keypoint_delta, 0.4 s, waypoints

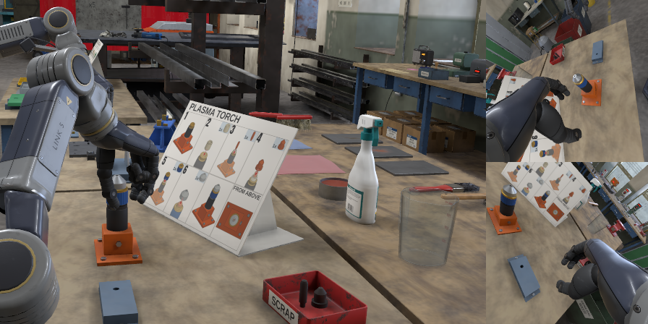R -172 308 959, 3 100 4, 65 -5 76, 31, tips 15 24 124, 23 69 125, 6 70 126, -10 40 66, -21 39 60. L -328 279 1363, 0 100 0, -76 0 65, 69, tips 15 -4 124, 24 -89 126, 6 -89 125, -10 -40 66, -22 -39 60. Base. Camera 527, 1 25 97, 100 -4 0

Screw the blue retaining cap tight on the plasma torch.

done
